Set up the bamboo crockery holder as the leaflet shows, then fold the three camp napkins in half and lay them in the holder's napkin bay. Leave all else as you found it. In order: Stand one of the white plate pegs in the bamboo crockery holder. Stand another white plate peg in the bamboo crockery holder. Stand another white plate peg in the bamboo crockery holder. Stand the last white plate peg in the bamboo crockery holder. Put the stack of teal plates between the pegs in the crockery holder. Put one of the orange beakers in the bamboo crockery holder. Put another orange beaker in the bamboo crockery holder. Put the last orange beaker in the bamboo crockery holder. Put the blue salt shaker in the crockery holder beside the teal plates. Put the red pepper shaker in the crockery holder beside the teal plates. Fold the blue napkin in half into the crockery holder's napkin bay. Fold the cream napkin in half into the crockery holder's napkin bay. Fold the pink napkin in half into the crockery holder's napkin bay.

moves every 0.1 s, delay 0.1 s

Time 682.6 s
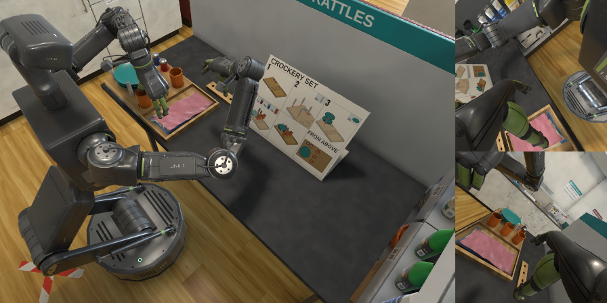C554 R492675453482594528433467566096t516488623i524605625m507606625r490540566l479539559e500679367 L439675425477594523433467566096t515512623i524394624m507394625r490460566l478461559e403644495

hold
hold
R498498501 L498499501
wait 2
L498499500
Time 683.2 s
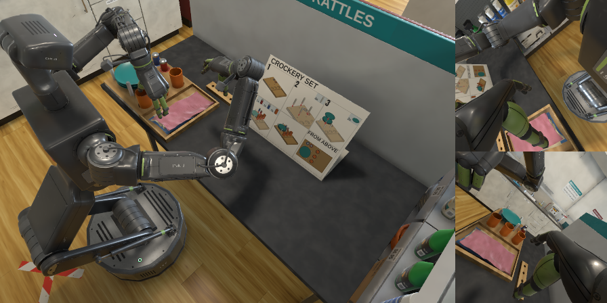C554 R492675454482594528433467566096t516488623i524605625m507606625r490540566l479539559e500678368 L439675425477594523433467566096t515512623i524394624m507394625r490460566l478461559e402645495

R498499500
hold
hold
hold
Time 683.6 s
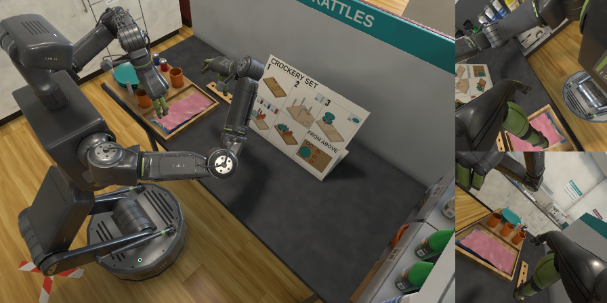C554 R492675453482594528433467566096t516488623i524605625m507606625r490540566l479539559e500678368 L439675425477594523433467566096t515512623i524394624m507394625r490460566l478461559e402644495

hold
hold
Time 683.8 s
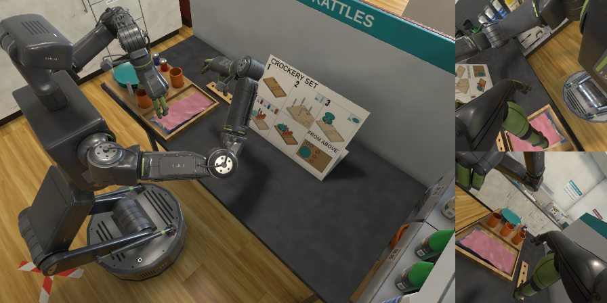C554 R492675454482594528433467566096t516488623i524605625m507606625r490540566l479539559e500678368 L439675425477594523433467566096t515512623i524394624m507394625r490460566l478461559e402644495

hold
hold
hold
hold
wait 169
done
